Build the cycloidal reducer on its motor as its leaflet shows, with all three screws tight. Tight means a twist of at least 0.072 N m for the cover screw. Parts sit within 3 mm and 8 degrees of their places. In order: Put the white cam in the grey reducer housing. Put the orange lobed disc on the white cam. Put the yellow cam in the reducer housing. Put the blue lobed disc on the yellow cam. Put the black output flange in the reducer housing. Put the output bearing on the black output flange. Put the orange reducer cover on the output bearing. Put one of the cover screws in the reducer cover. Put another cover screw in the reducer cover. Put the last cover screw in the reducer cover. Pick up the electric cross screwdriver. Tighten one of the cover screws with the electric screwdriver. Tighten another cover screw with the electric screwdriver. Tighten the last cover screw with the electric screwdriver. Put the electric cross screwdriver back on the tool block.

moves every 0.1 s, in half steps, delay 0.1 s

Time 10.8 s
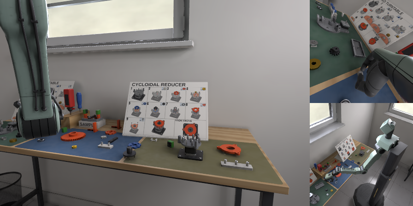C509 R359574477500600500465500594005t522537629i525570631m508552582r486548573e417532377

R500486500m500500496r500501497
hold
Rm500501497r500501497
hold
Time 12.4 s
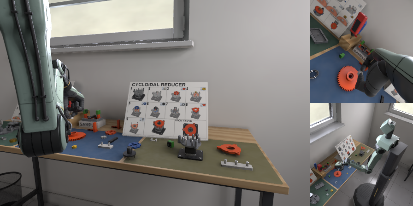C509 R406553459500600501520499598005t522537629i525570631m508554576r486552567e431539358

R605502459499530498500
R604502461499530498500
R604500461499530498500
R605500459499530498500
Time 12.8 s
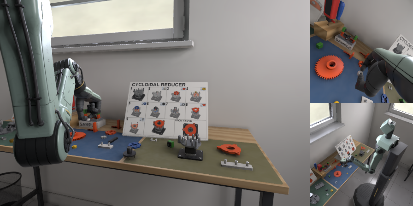C509 R429553451500600501541499591005t522537629i525570631m508554576r486552567e435540349

R605502459499530498500
R605502459499530498500
R606502461499530498500
R604502461499530496500
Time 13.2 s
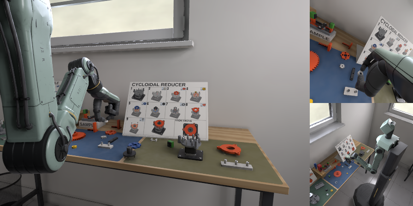C509 R452553442499600500560500580005t522538629i525570631m508554576r486552567e436540341

R604500461499530496500
R605500459499530498500
R605500459499530498500
R605502459499530498500
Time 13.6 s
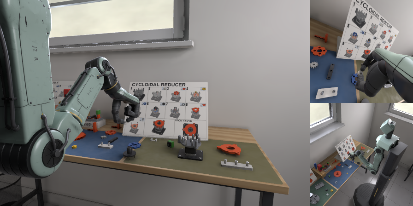C509 R475553434499600500577501564005t522538629i525570631m508554576r486552567e435540340

R605502462499530496500
R605500462499530496500
R605500459499530498500
R605500459499530498500
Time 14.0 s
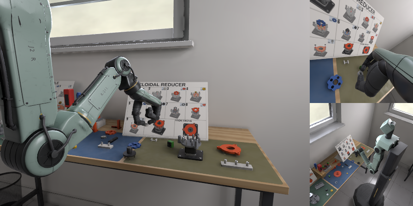C509 R498553426499600501589501546005t522538629i525570631m508554576r486552567e436540344

R605500459498530497500
R605500459498532497500
R602502462499530498500
R598502463500528497500
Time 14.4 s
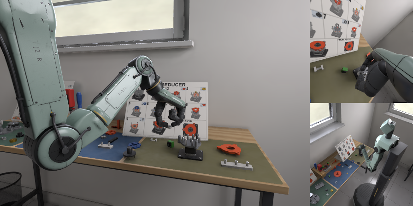C509 R521553417499600500597501524005t522538629i525570631m508554576r486552567e443539351

R587502466499526496500
R572506472498522497500
R549514482499514498500
R524526492499508498500
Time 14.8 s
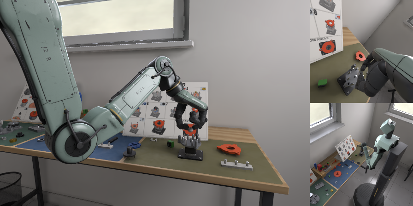C509 R537555411499600500600501509005t522538629i525570631m508554576r486552567e450538355

R506526498
R500514500
hold
hold
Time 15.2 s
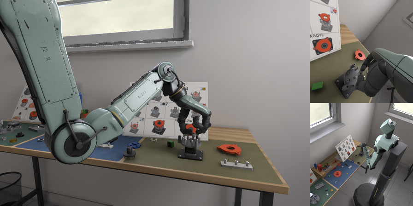C509 R537558411500600500600500508005t522538629i525570631m508554576r486552567e449539354

R494502502502502499500
R488502504502504499500
R490500503
R496500501
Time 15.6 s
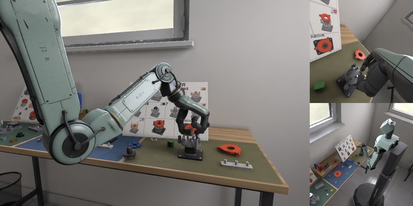C509 R536558412501600500600499506005t522538629i525570631m508554576r486552567e448539354

Rt502505498
hold
hold
R500504500498500501500
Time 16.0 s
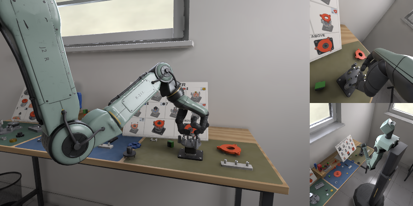C509 R536558412501600500600499506005t523537629i525570631m508554576r486552567e448539354

R500508500
R500506500
R500506500
R500506500
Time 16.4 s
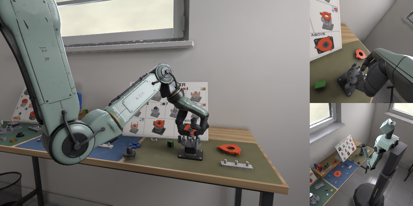C509 R536560412500600500600500506005t524537629i525570631m508554576r486552567e447539354

R500508500
R500508500
R500508500
R500506500
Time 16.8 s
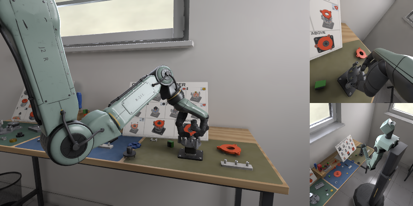C509 R536562412500600500600500506005t523537629i525570631m508554576r486552567e447539353

hold
hold
hold
Rt500502499i500498499
Rt500501500i500499500
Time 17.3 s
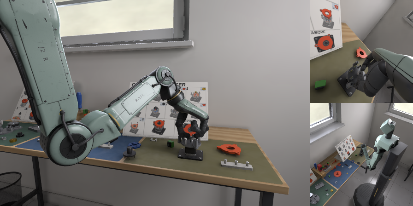C509 R536562412500600500600500506005t523537629i525570631m508554576r486552567e447539353

Rt500499500i500501500
hold
Rt500498500i500502500
Rt500497500i500502500
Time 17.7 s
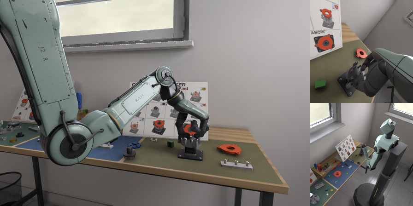C509 R536562412500600500600500506006t523537628i524571631m508554576r486552567e447539353

Ri500502500
Rt500497501
R498496501
R498490501t501497502
